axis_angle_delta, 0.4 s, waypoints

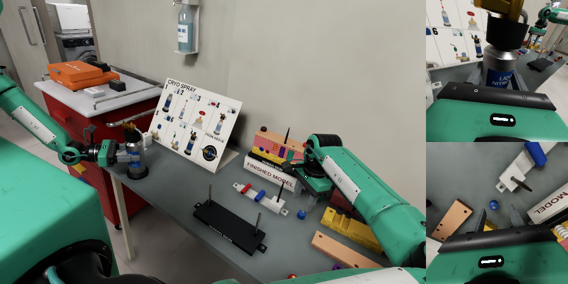R 660 -370 66, 0 0 -100, 70 71 0, 52. L 539 216 96, 66 -74 -8, -75 -67 0, 60. Base. Camera 49 -330 591, 76 37 -53, 47 -88 7

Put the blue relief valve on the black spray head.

right position: -0.3 -1.1 -3.8; rotation: 0.00 0.03 -1.00 2.0
left position: -0.1 0.0 0.0; rotation: -0.14 0.90 -0.40 0.2; gripper: 5.1
base: 0.0 0.0 0.0
